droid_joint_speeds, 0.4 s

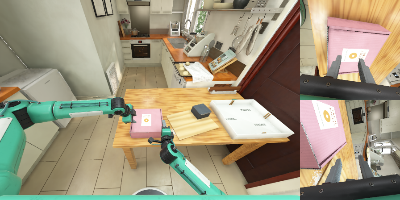R joints 1 19 -45 122 -44 -60 -32, 526 -90 172, 97 1 -26, 26 0 97, 40. L joints 80 43 -98 113 63 -58 -12, 566 107 190, 31 -29 -91, 95 5 31, 40. Torso joints 732. Base. Head 0 42. Camera 138 1 749, 74 0 -67, 0 -100 0

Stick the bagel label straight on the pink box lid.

[0.00, 0.00, 0.00, 0.00, 0.00, 0.00, 0.00, 0.64, 0.07, 0.16, 0.01, 0.11, 0.09, -0.02, -0.08, 0.63, -0.001, 0.000, 0.000, 0.000, 0.00, 0.00]
